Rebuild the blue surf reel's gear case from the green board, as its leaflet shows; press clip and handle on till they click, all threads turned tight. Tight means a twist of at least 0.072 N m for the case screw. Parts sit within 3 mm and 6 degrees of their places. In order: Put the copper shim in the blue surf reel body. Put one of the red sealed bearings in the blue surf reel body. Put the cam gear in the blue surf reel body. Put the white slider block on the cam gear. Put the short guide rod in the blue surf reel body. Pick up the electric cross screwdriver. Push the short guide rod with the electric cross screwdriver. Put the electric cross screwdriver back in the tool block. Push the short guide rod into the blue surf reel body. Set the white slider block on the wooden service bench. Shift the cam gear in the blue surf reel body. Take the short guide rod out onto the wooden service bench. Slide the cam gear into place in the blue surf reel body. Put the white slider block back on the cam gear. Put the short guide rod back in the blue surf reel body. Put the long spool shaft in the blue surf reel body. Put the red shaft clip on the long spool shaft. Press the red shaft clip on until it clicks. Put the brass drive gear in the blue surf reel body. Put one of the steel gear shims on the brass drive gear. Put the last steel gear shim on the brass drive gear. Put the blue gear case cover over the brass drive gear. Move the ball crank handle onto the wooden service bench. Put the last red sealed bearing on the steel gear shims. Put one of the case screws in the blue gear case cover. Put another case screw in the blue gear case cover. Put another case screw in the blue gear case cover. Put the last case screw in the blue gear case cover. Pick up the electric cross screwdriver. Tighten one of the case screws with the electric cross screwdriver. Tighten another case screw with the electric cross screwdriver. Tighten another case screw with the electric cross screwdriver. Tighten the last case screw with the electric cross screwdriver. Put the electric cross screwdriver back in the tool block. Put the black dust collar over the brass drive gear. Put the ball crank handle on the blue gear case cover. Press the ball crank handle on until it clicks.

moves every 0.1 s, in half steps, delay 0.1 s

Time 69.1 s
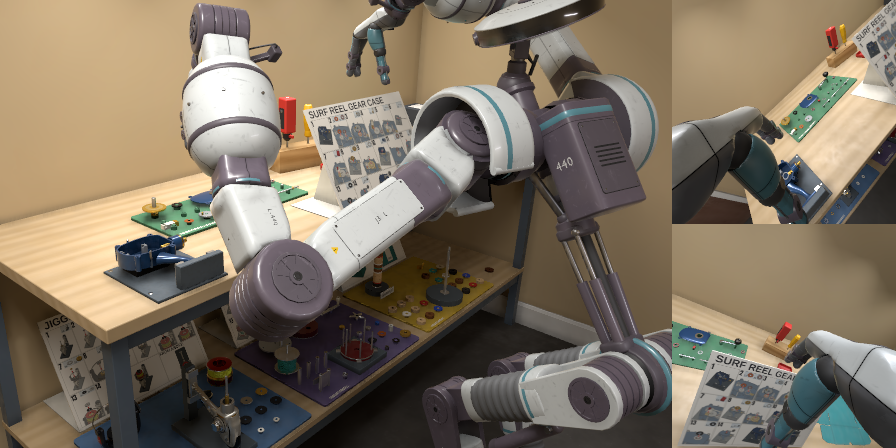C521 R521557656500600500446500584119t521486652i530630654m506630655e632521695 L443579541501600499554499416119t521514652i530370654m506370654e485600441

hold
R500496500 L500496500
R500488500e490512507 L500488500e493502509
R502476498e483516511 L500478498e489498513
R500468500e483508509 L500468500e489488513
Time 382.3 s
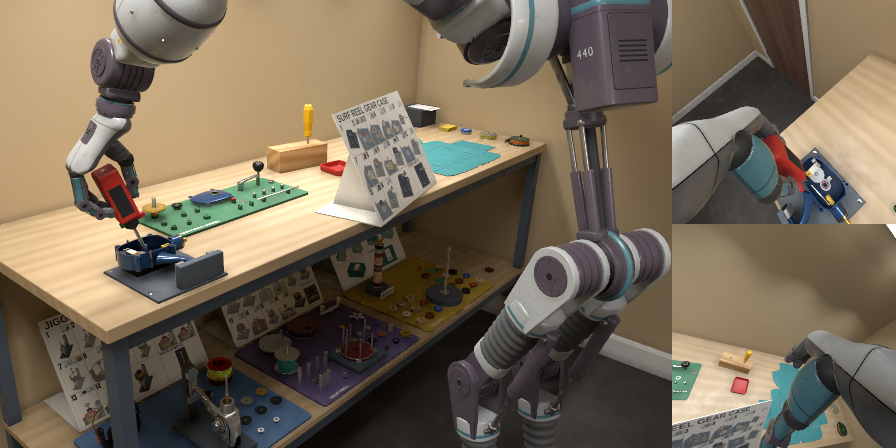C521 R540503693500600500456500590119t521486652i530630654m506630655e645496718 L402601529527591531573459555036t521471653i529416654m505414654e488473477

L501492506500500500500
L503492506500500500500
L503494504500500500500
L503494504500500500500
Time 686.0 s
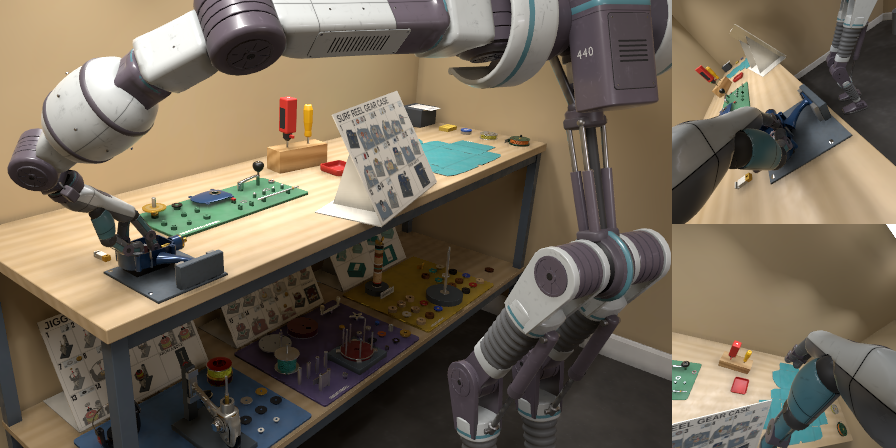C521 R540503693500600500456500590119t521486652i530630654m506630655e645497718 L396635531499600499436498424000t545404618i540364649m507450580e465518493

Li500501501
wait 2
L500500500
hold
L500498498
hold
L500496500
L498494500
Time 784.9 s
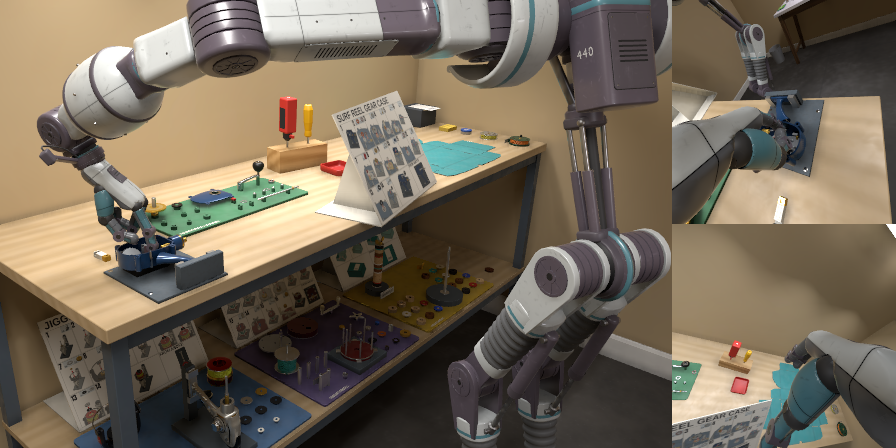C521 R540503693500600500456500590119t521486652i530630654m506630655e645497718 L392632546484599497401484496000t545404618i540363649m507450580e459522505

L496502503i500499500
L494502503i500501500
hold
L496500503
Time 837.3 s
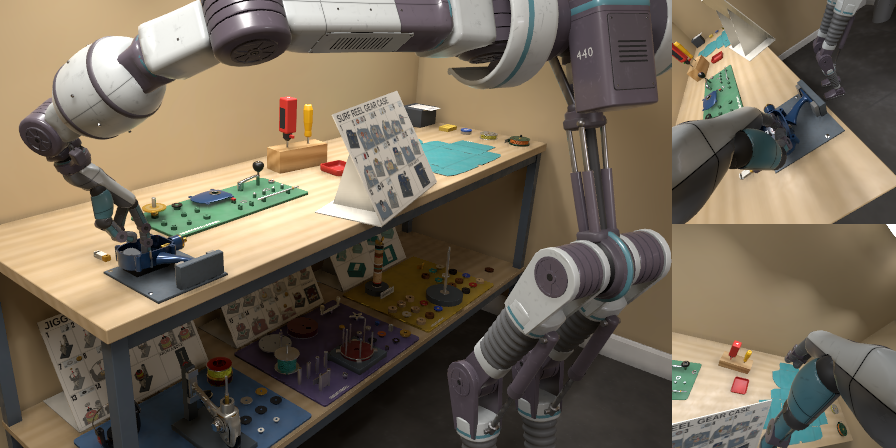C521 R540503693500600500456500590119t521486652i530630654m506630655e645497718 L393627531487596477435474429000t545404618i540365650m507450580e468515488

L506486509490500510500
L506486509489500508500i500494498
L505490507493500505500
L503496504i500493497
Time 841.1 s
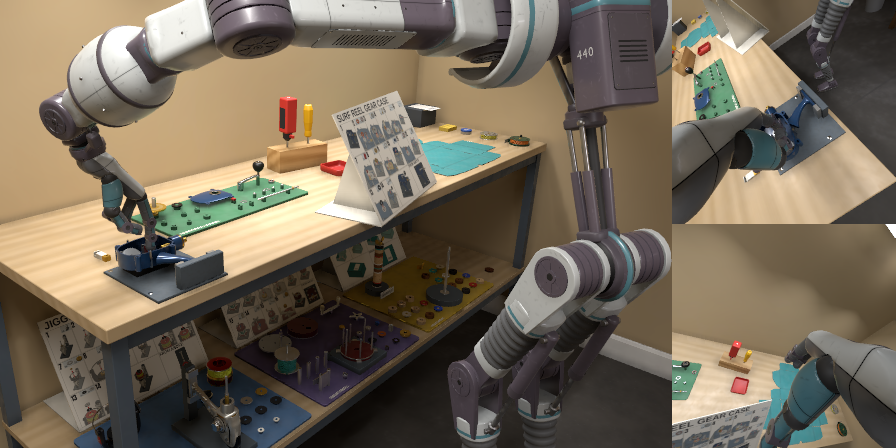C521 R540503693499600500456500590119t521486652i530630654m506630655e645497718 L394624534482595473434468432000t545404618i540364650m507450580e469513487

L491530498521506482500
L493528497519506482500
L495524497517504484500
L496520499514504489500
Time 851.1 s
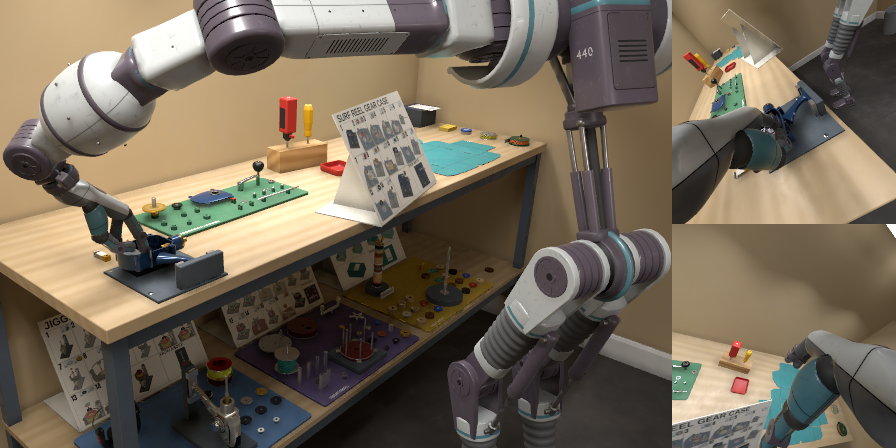C521 R540503693500600500456500590119t521486652i530630654m506630655e645497718 L393633528496599488436488424000t545404618i541365651m507450580e465518493

L503488504494498503500
L503490504496500503500
L503494506498500502500
L501498504
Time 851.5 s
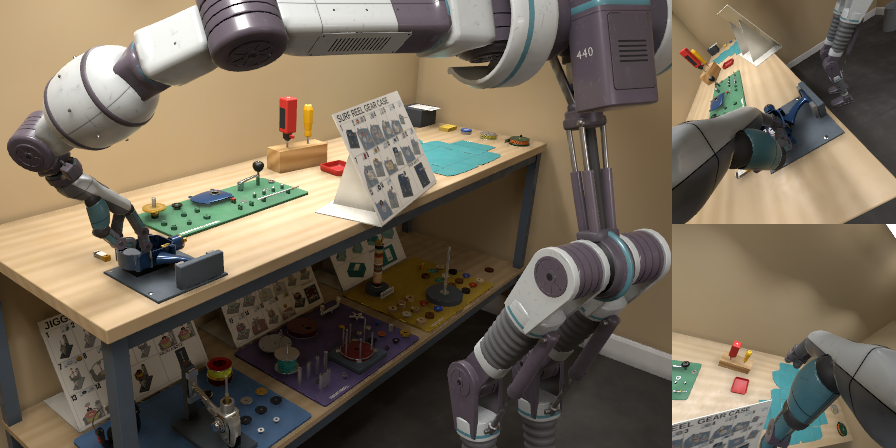C521 R540503693500600500456500590119t521486652i530630654m506630655e645497718 L394630528494599485436485424000t545404618i540365650m507450580e467516491

hold
hold
hold
L505492503494500503500i500493497
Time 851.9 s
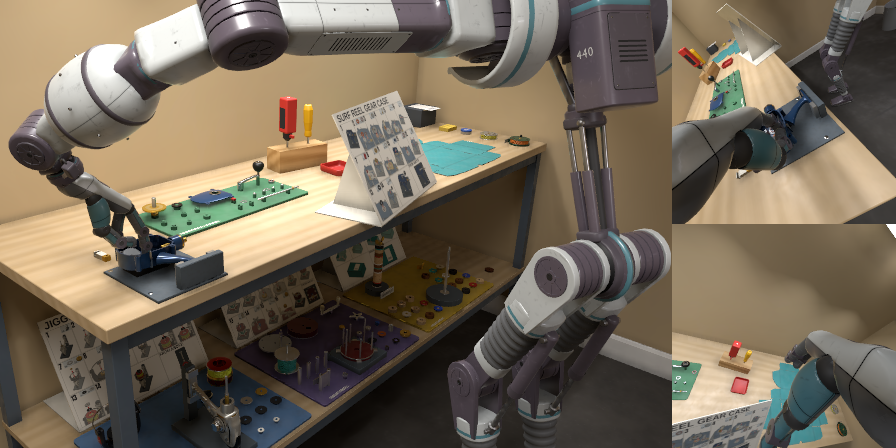C521 R540503693500600500456500590119t521486652i530630654m506630655e645497718 L393630529494599484436484424000t545404618i540365650m507450580e467516491

L505484507489500508500
L506480509488500510500
L506480511488500510500
L508482509488500510500
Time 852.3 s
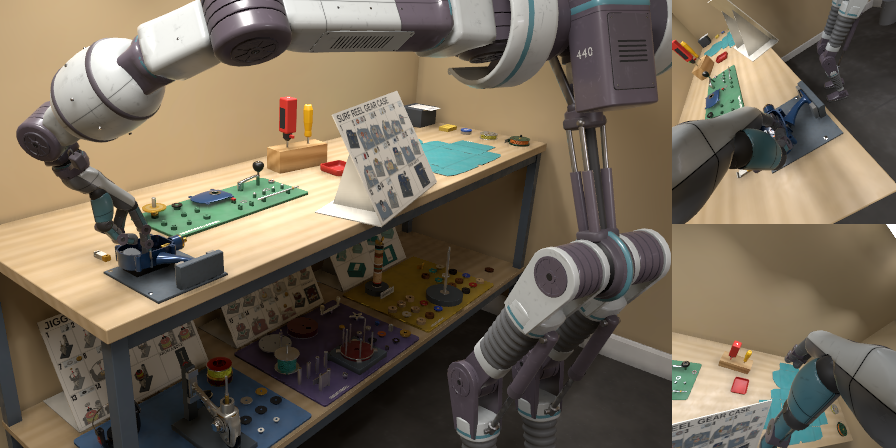C521 R540503693500600500456500590119t521486652i530630654m506630655e645497718 L394628529489597478437476426000t545404618i540364649m507450580e469514488

L508482511488500510500
L506482511488500510500e510492486
L506484511490500510500e510496486
L504490509493500507500i501494498
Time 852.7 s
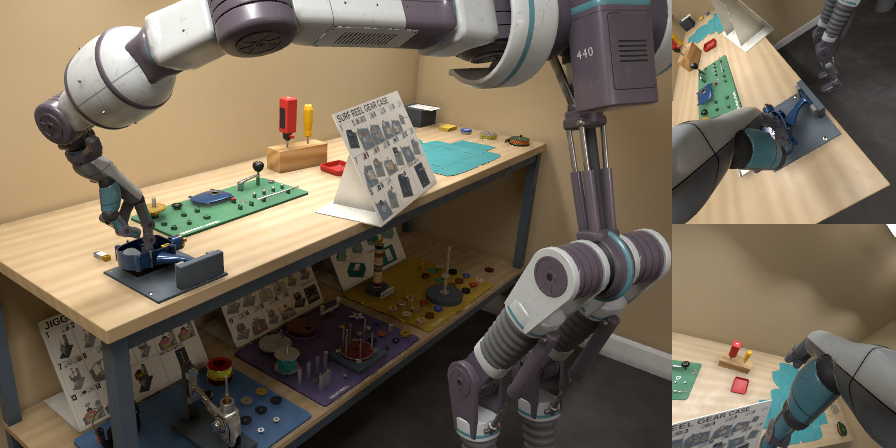C521 R540503693500600500456500590119t521486652i530630654m506630655e645497718 L395624530482593469439465429000t545404618i540364649m507450580e471511485

L503496506
hold
hold
hold
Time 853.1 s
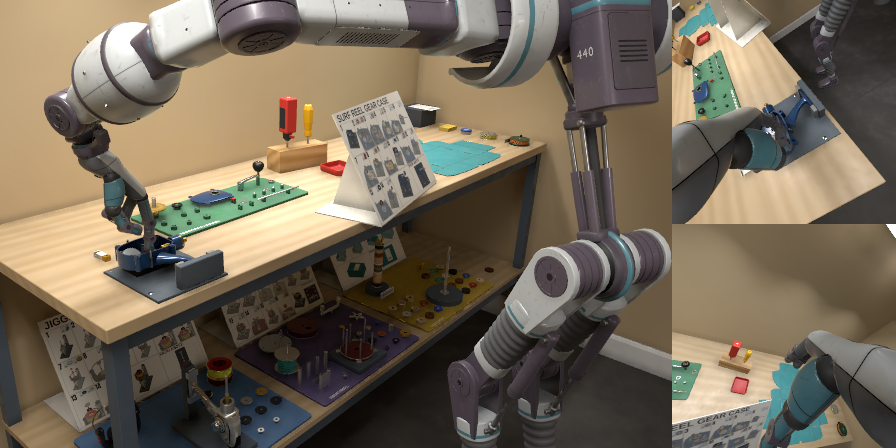C521 R540503693500600500456500590119t521486652i530630654m506630655e645497718 L395622531478592466440460430000t545404618i540364650m507450580e472510483

hold
L503494506494498503500
L506488509491500508500
L509484513490500510500
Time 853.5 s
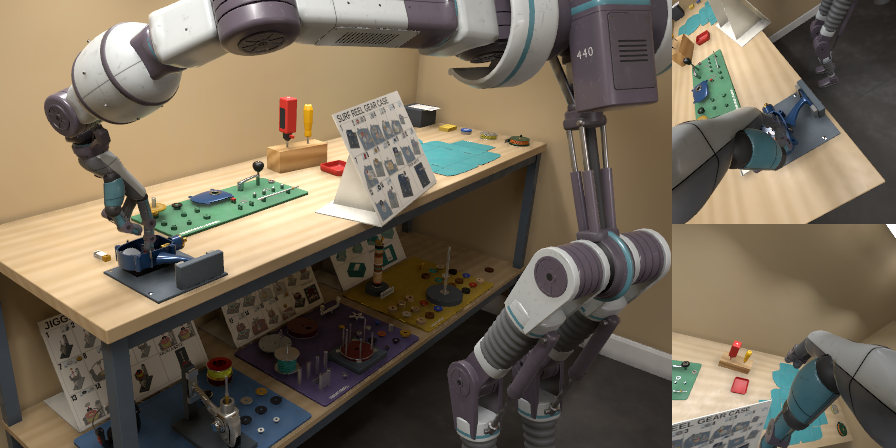C521 R540503693500600500456500590119t521486652i530630654m506630655e645497718 L395622531478591465441459431000t545404618i540364650m507450580e472510483

L509484513488500510500
L509484513488500510500
L509486513488500510500
L509486515489500508500
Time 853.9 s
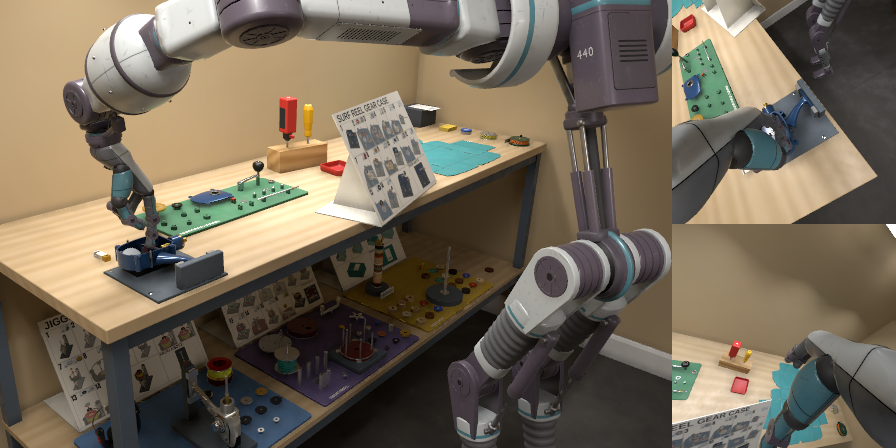C521 R540503693500600500456500590119t521486652i530630654m506630655e645497718 L397618532471586457444449435000t545404618i540363650m507450580e473508482

L509488513489500508500
L506492509
hold
Li500495498
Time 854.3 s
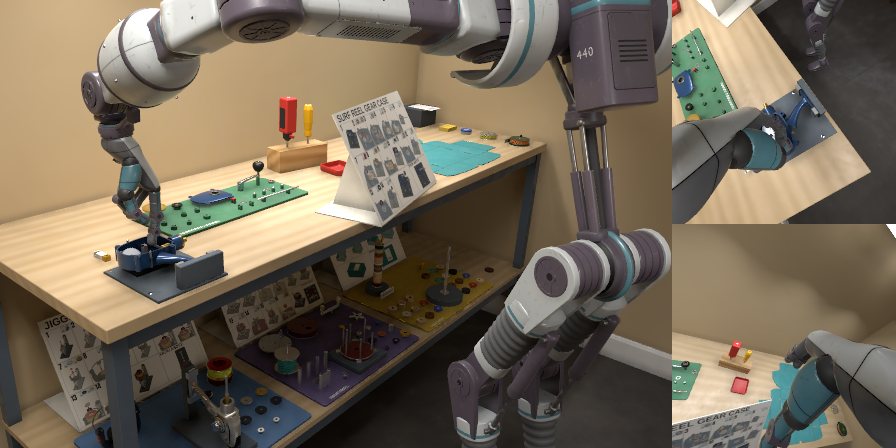C521 R540503693500600500456500590119t521486652i530630654m506630655e645497718 L398616534466581452446441439000t545404618i540363650m507450580e473506482

hold
hold
hold
L503498504498496502500
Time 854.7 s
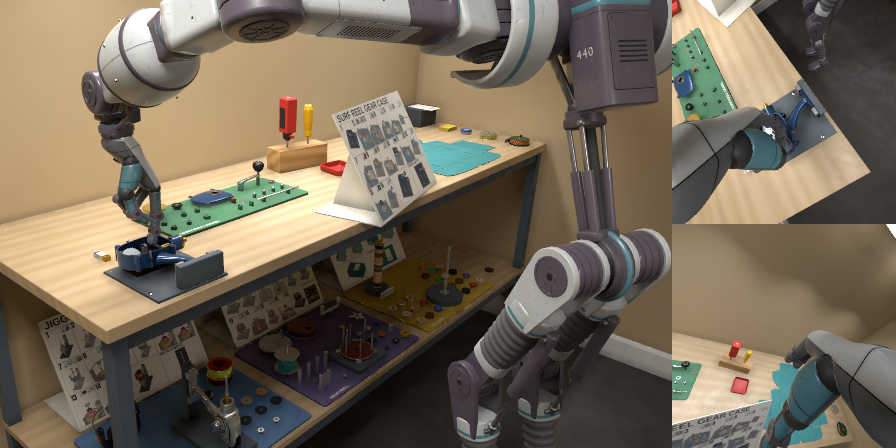C521 R540503693500600500456500590119t521486652i530630654m506630655e645497718 L398616534466581452446441439000t545404618i540363650m507450580e473506482

L505496503498494502500
L507494505498492502500i500496498
L507494505498492502500
L505496505498492502500
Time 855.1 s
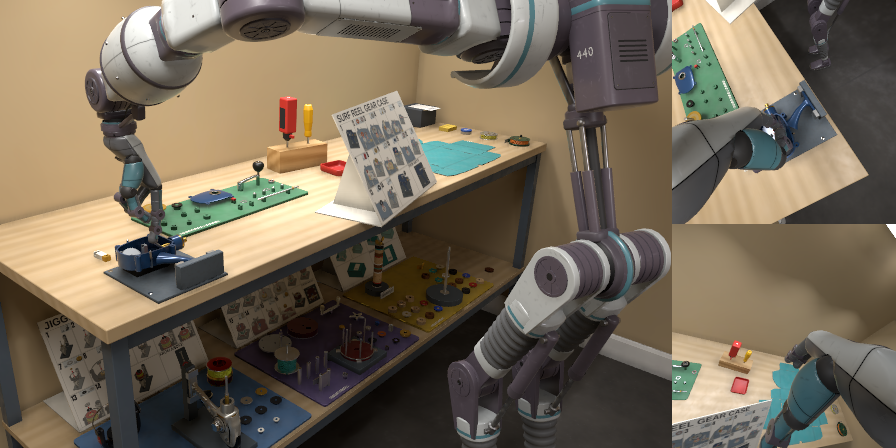C521 R540503693500600500456500590119t521486652i530630654m506630655e645497718 L399614535468580449450440438000t545404618i540364650m507450580e474505482

L505496503498492502500i501495498
L507496503498492500500
L507496503498494500500
hold
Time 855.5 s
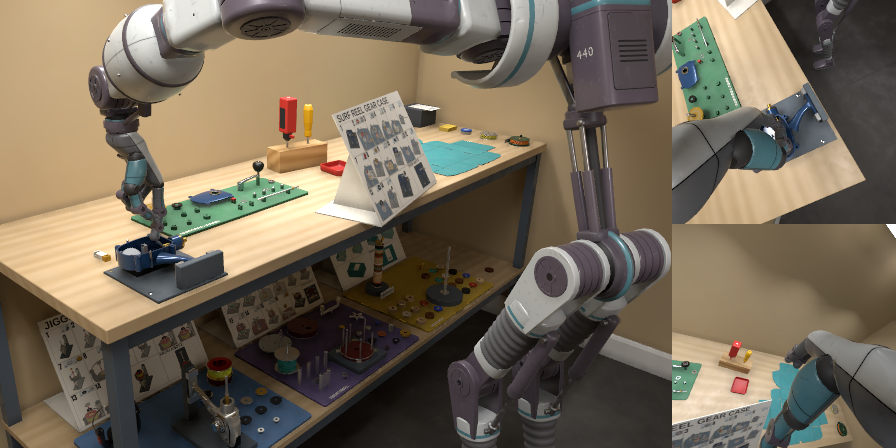C521 R540503693500600500456500590119t521486652i530630654m506630655e645497718 L400613535470579446454438436000t545404618i540364650m507450580e474505482

hold
hold
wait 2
L502500502502494500500
L504500501502490500500
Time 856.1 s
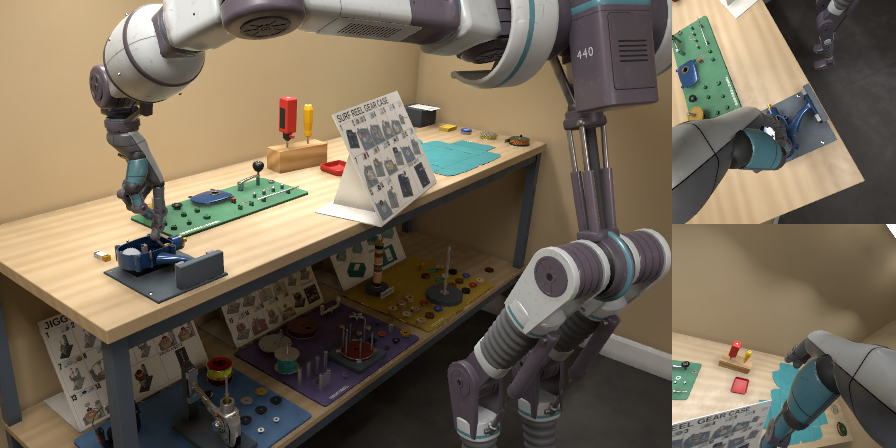C521 R540503693500600500456500590119t521486652i530630654m506630655e645497718 L401613535470579446454438436000t545404618i540364650m507450580e474505482

L506500501502488500500
L506500499502488500500
L504500499502490500500
L504500501502490500500
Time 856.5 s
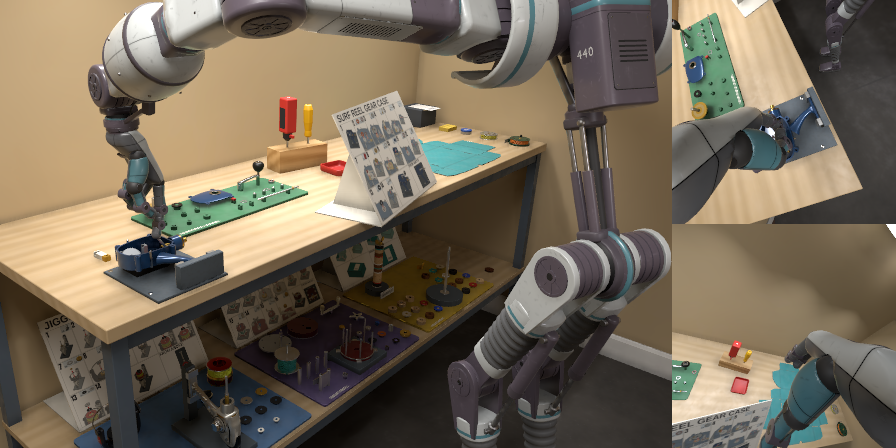C521 R540503693500600500456500590119t521486652i530630654m506630655e645497718 L402613535475579445459439432000t545404618i540365650m507450580e474504481

L506500501504490499500
L506500501504490499500
hold
hold
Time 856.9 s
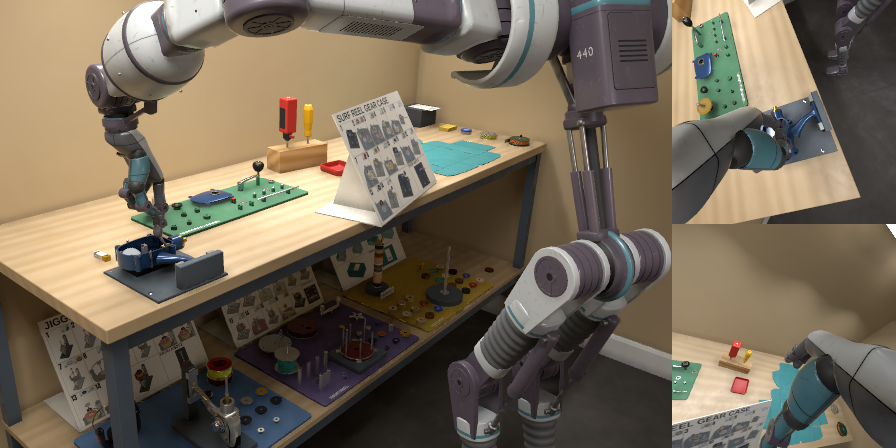C521 R540503693500600500456500590119t521486652i530630654m506630655e645497718 L403612534479581445464441428000t545404618i540364650m507450580e475504480

hold
Li500494497
hold
hold
L501502504498502502500i501495498
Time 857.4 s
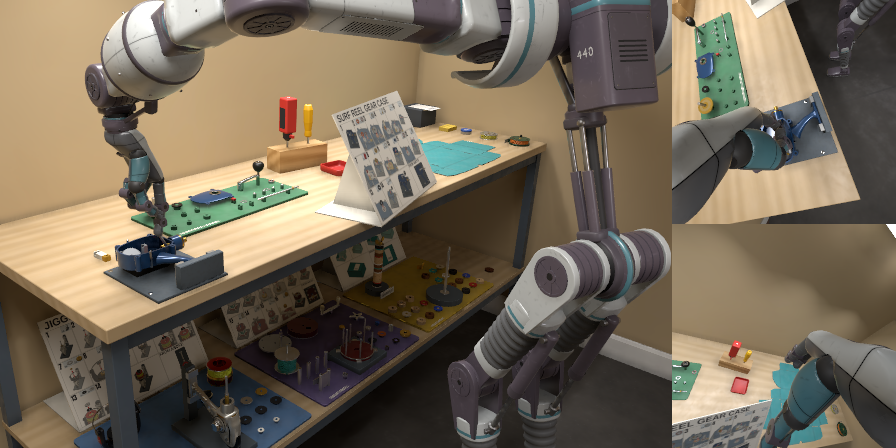C521 R540503693500600500456500590119t521486652i530630654m506630655e645497718 L403612534480581445464442427000t545404618i540364649m507450580e475504480

L502500508496506503500
L504498509496508503500i501496499e502504498
L502498510498508502500
L502498510498508502500
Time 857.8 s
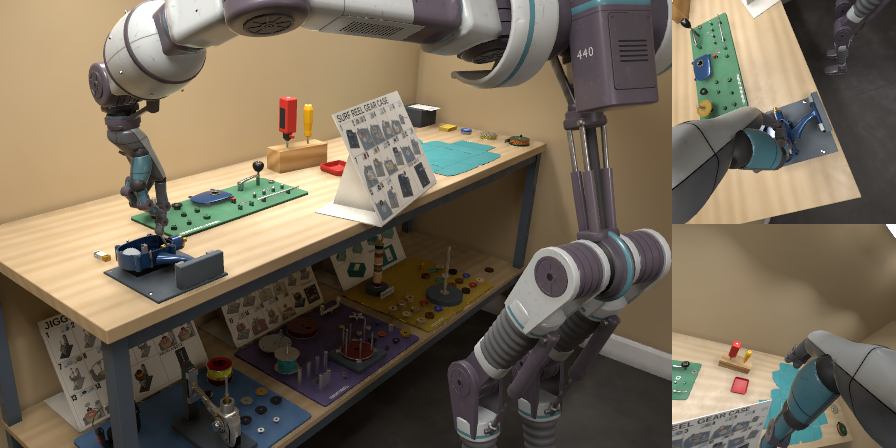C521 R540503693500600500456500590119t521486652i530630654m506630655e645497718 L404612535477580445462440429000t545404618i540364649m507450580e475504480

L502498510496510503500i501495498
L502500510496510503500
L502500510498508502500
L501500506498504502500
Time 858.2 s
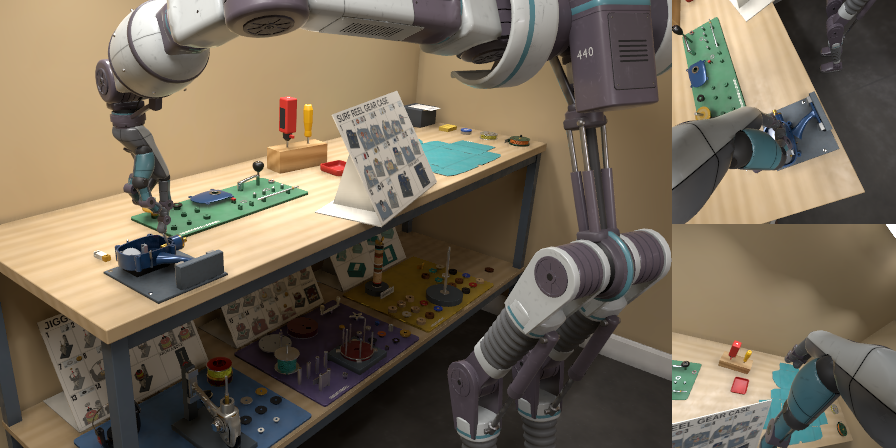C521 R540503693500600500456500590119t521486652i530630654m506630655e645497718 L404611537472579446458439433000t545404618i540363649m507450580e475504480

Li500496499
hold
Li500498499
Li500496498
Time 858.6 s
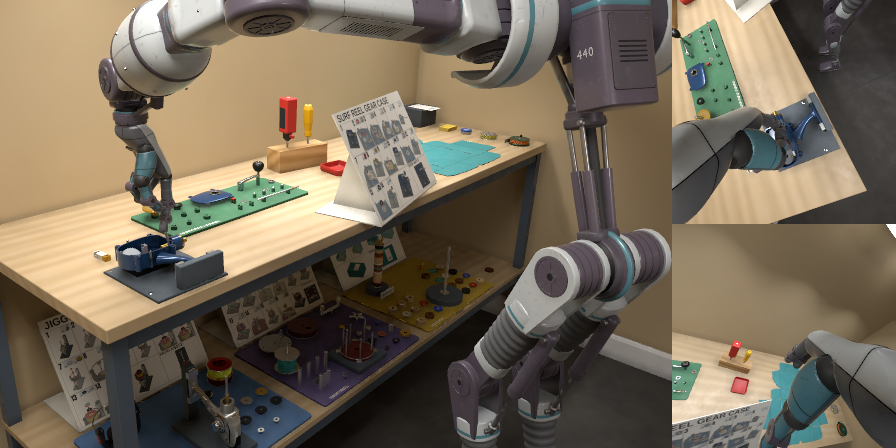C521 R540503693500600500456500590119t521486652i530630654m506630655e645497718 L404610538471579446457439433000t545404618i540362649m507450580e475504480

Li500498499
hold
hold
L501502504500504502500i500498499
L501502506500508502500
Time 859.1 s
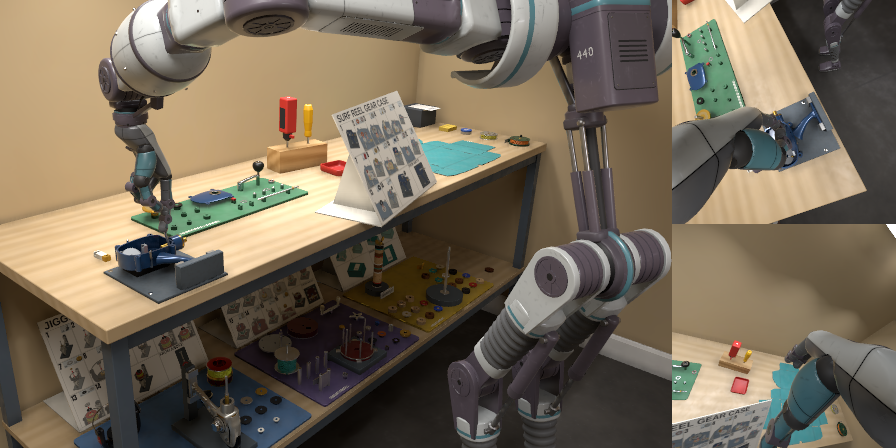C521 R540503693500600500456500590119t521486652i530630654m506630655e645497718 L404610538471579446457439433000t545404618i540363649m507450580e475504480

L502500508498510502500i500498499
L503500507498510502500
L504500509500510502500
L502500508500510502500i500499499
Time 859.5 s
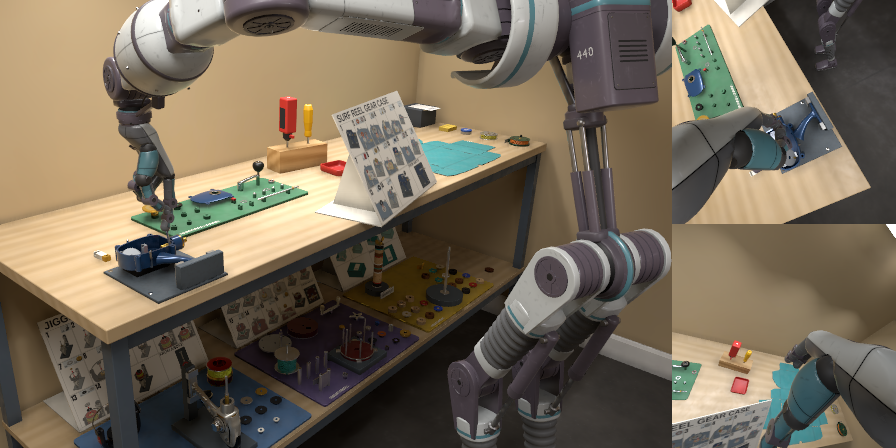C521 R540503693500600500456500590119t521486652i530630654m506630655e645497718 L405610540467579448453439436000t545404618i540363649m507450580e476504480

L501500504500506502500i500501500
Li500502501
hold
hold
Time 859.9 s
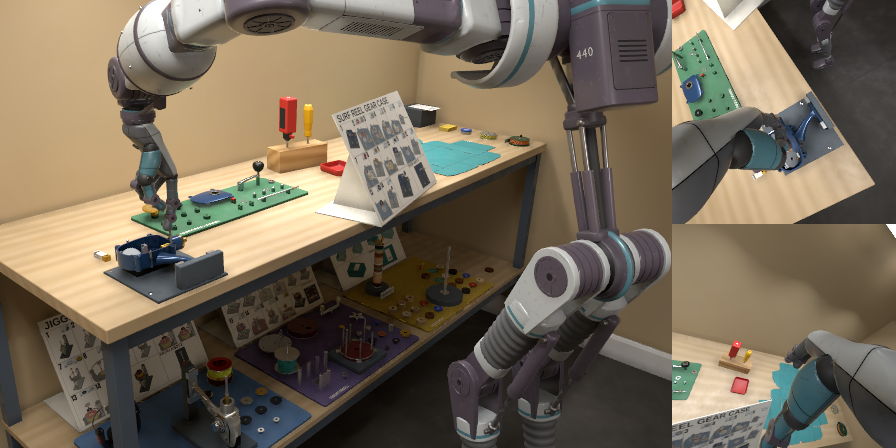C521 R540503693500600500456500590119t521486652i530630654m506630655e645497718 L405610541464579450451438438000t545404618i540363649m507450580e476503480

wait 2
L500500502
hold
L502500502
hold
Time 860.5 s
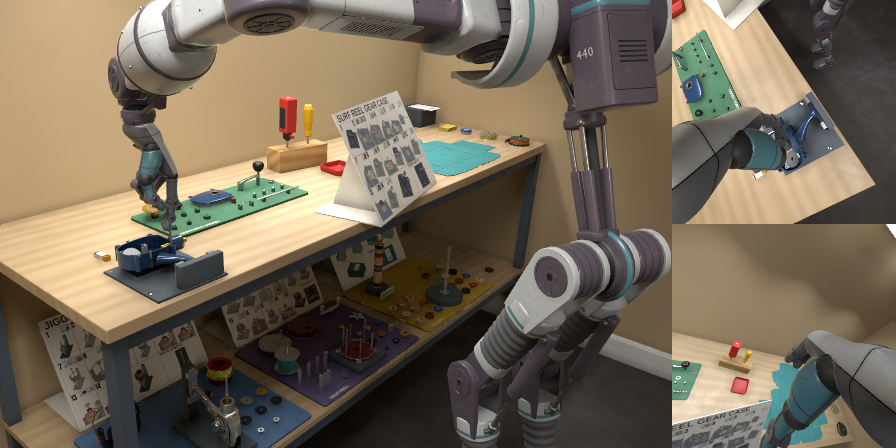C521 R540503693500600500456500590119t521486652i530630654m506630655e645497718 L405610541464579450451438438000t545404618i540364650m507450580e476503480

L500500502
L500502502
hold
hold
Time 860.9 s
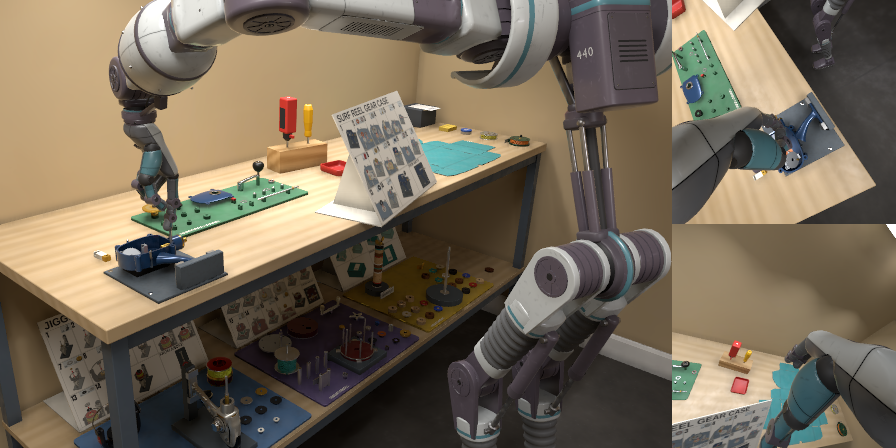C521 R540503693500600500456500590119t521486652i530630654m506630655e645497718 L405610542464579450451438438000t545404618i540364650m507450580e476503480

hold
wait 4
L500500498
hold
L498500498
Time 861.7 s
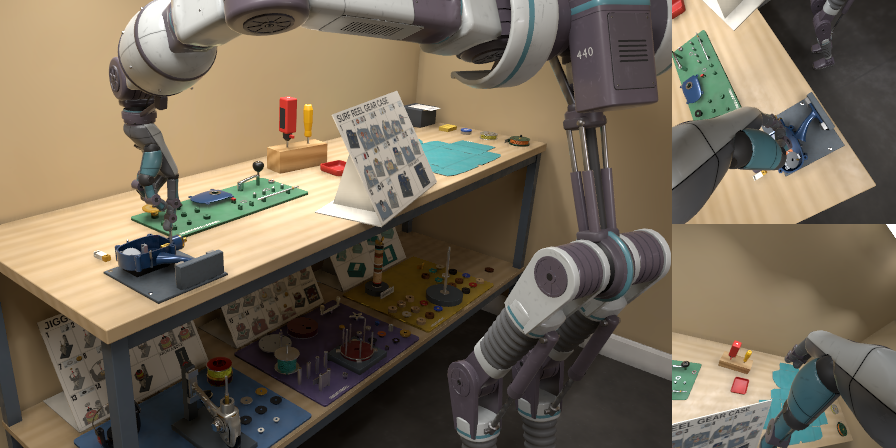C521 R540503693500600500456500590119t521486652i530630654m506630655e645497718 L405610542464579450451438438000t545404618i540364650m507450580e476503480

L498500498
L497500496
hold
L500500498
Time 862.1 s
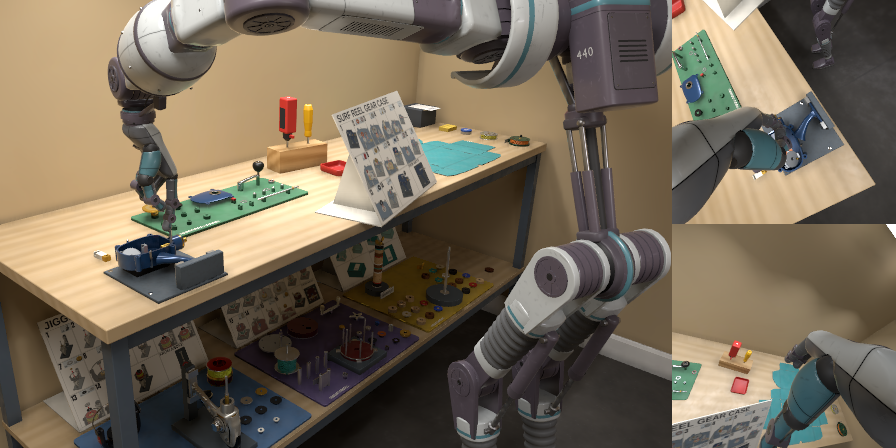C521 R540503693500600500456500590119t521486652i530630654m506630655e645497718 L405610541464579450451438438000t545404618i540364650m507450580e476503480

L500500498
L498500498
hold
L500500500
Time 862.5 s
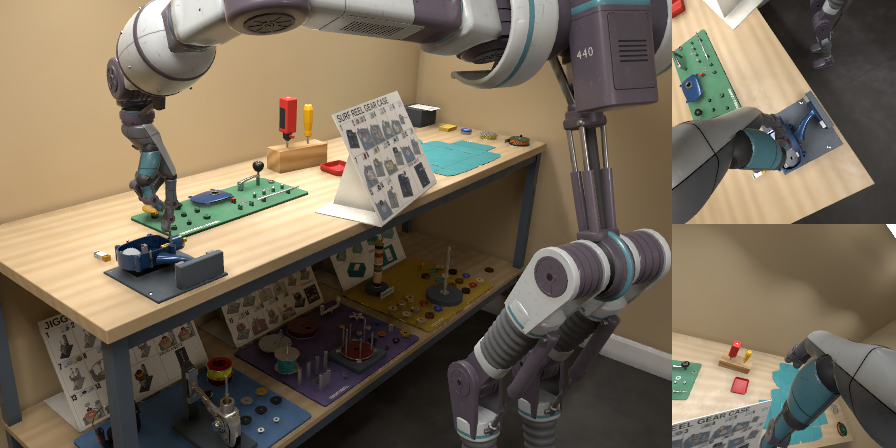C521 R540503693500600500456500590119t521486652i530630654m506630655e645497718 L404610541464579450451438438000t545404618i540364650m507450580e476503480

hold
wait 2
L498500498
L497502496
L497502496502500500500
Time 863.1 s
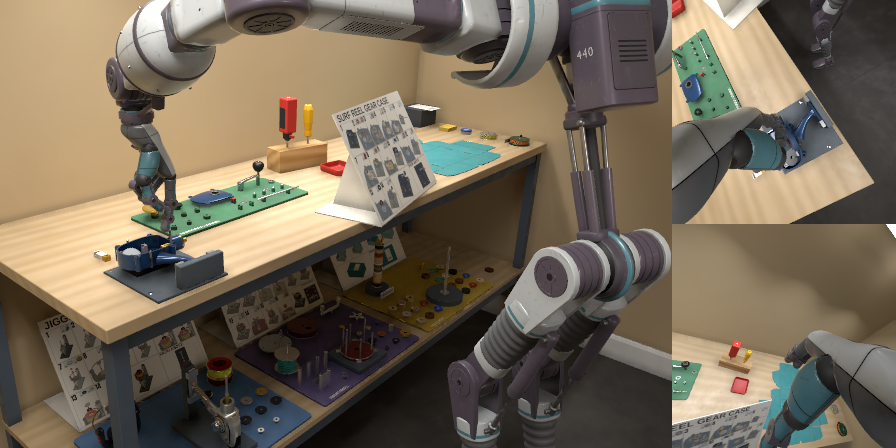C521 R540503693500600500456500590119t521486652i530630654m506630655e645497718 L404610540464579450451438438000t545404618i540364650m507450580e476503480

L497502494
L495500495502500498500
L495502495
L495502497
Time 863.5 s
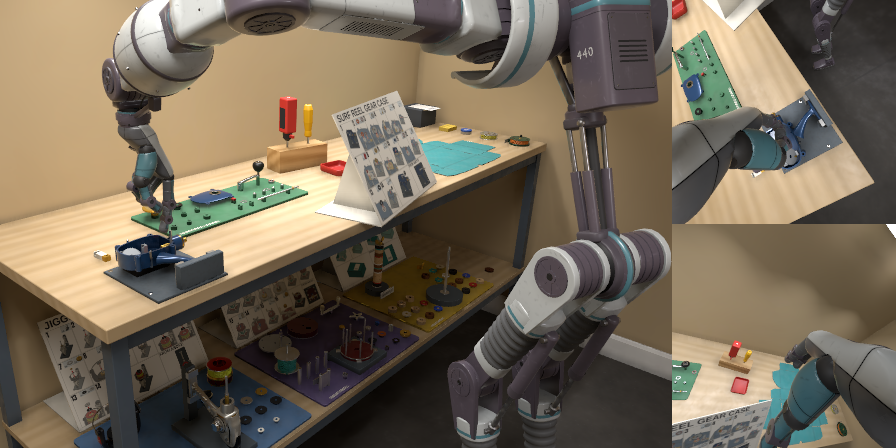C521 R540503693500600500456500590119t521486652i530630654m506630655e645497718 L403611539465580451451440437000t545404618i540364650m507450580e476503480

L497502496
L497500496502500500500
L497500496
L497502496502500500500
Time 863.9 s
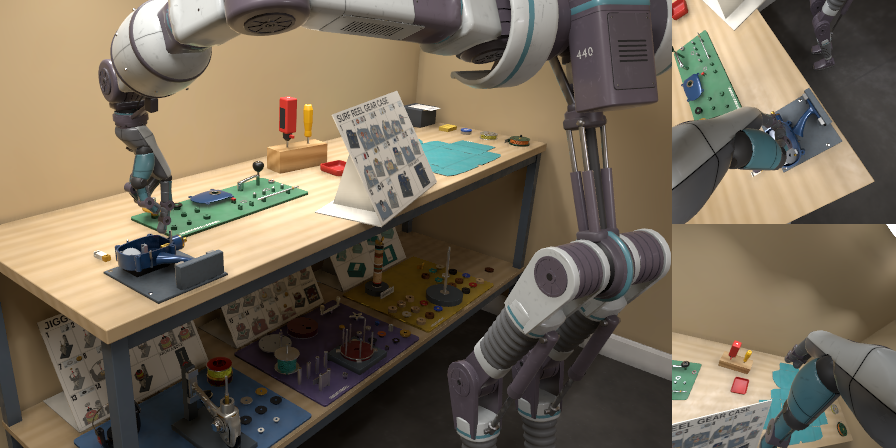C521 R540503693500600500456500590119t521486652i530630654m506630655e645497718 L403611539465580452450440437000t545404618i540364650m507450580e476503480

L495502497
hold
hold
hold
hold
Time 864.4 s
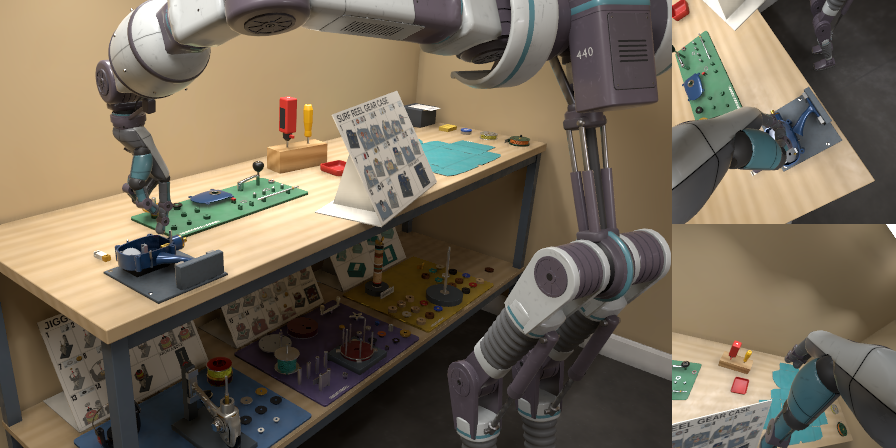C521 R540503693500600500456500590119t521486652i530630654m506630655e645497718 L402611538465581452450441437000t545404618i540364650m507450580e476503480

hold
L500498498
L500494498
L500490498502500498500e505506493
L500486500
L500482500504500497500
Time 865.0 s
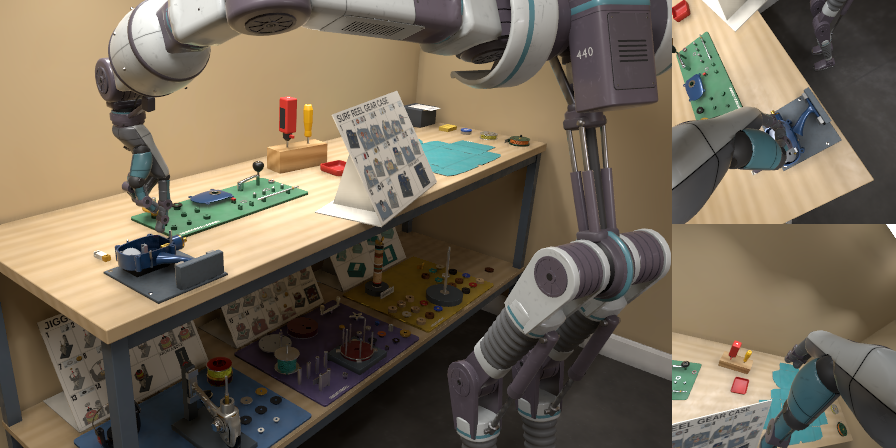C521 R540503693500600500456500590119t521486652i530630654m506630655e645497718 L402610538465581453450441436000t545404618i540364650m507450580e476504479

L502480500505500495500
L504482499509500492500
L506484501513502491500
L509488502516502489500
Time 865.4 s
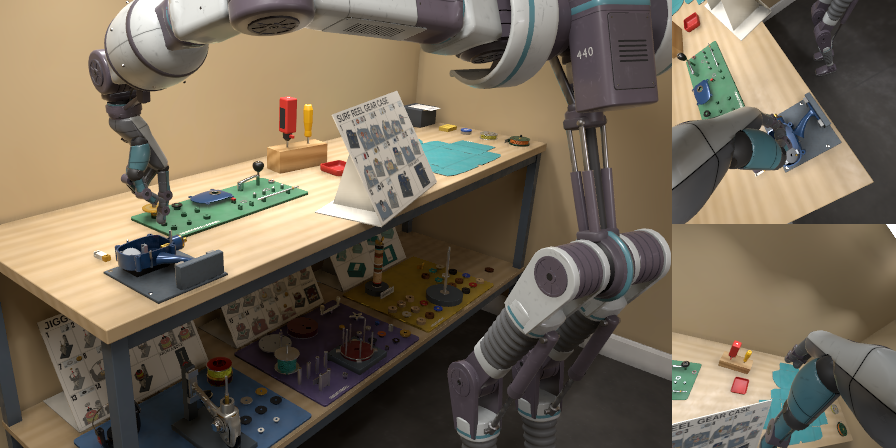C521 R540503693500600500456500590119t521486652i530630654m506630655e645497718 L403606538469585457447447434000t545404618i540364650m507450580e478504477

L513492504519500484500
L516500507523500481500
L518506511525502481500
L521512514527502481500
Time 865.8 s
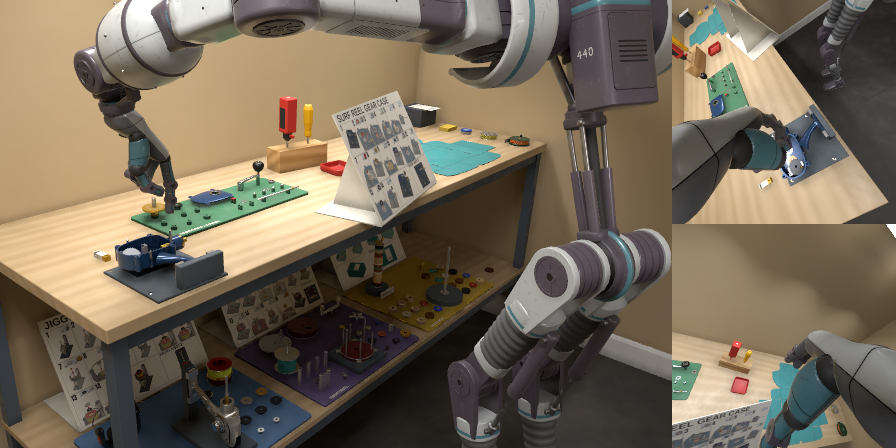C521 R540503693500600500456500590119t521486652i530630654m506630655e645497718 L406605540477592469442462428000t545404618i540364650m507450580e480504475

L523512516527502481500e499524496
L524514518525502481500
L525516522521502484500
L522516520518502486500
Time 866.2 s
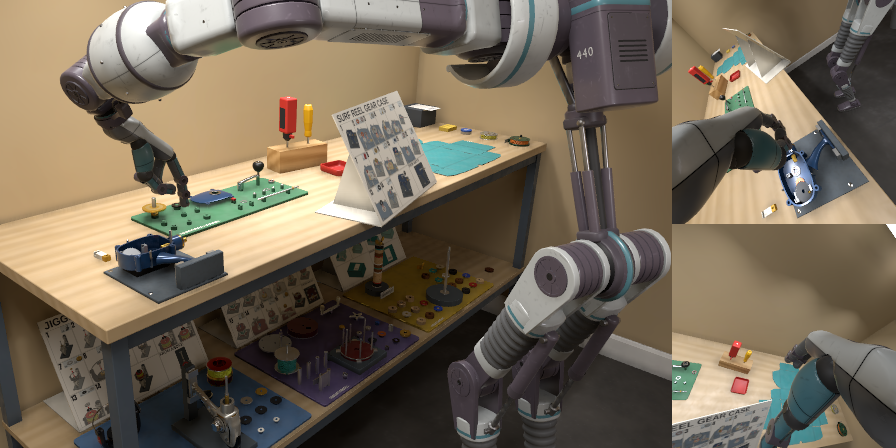C521 R540503693500600500456500590119t521486652i530630654m506630655e645497718 L411607544491599488437484424000t545404618i540364650m507450580e480508474

L522514520514500489500
L520512519511500492500
L518508517509500492500
L515506513
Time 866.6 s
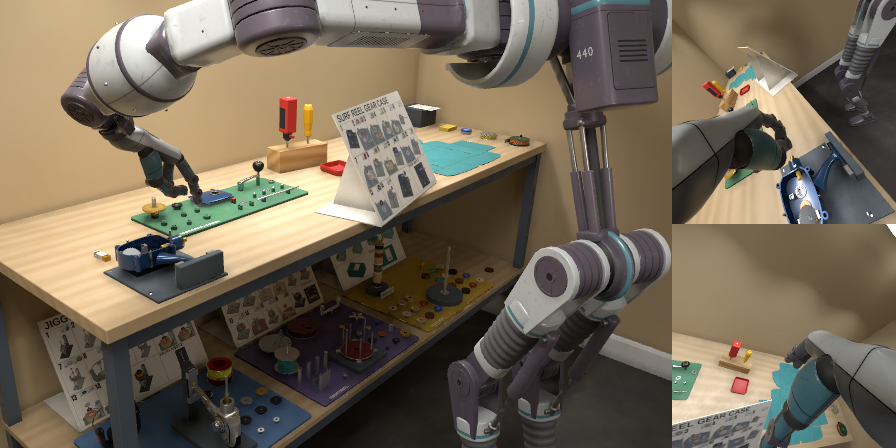C521 R540503693500600500456500590119t521486652i530630654m506630655e645497718 L416610549499600498436498423000t545404618i540364650m507450580e479510474

L510504510
L508502509502500500500
hold
L500500502
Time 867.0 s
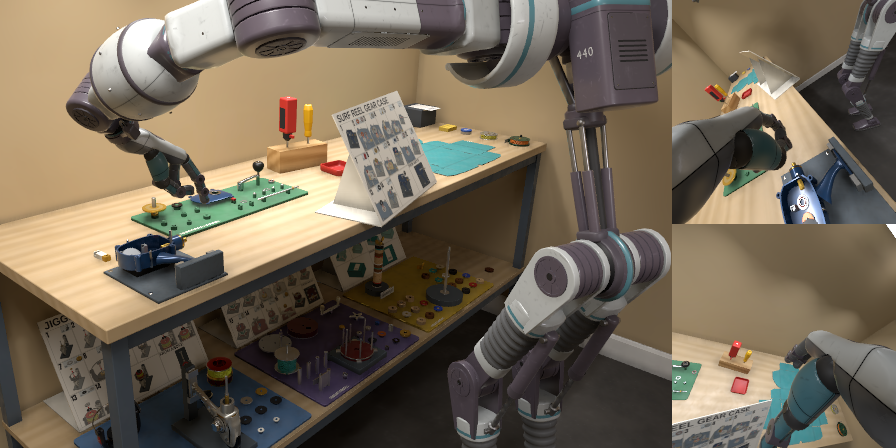C521 R540503693500600500456500590119t521486652i530630654m506630655e645497718 L419611551501600501436501423000t545404618i540364650m507450580e479511475

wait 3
Lt499502502i499501500
Lt498519518i494502501m500499502
Lt491557537i489505503m501498506
Lt484585535i485504503m501498509
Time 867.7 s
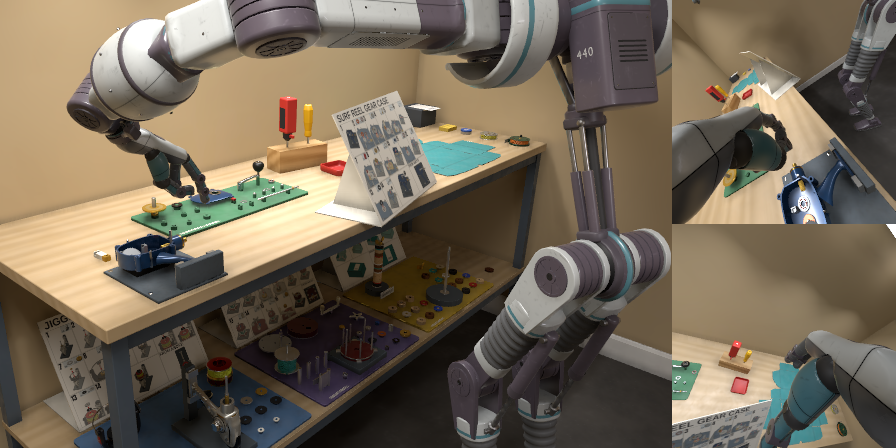C521 R540503693500600500456500590119t521486652i530630654m506630655e645497718 L419611552501600501436502423000t544408622i539365650m507450580e479511475

Lt483587517i489508503
Lt485553502i492503501m500498506
Lt491528496m500497505
Lt495512497
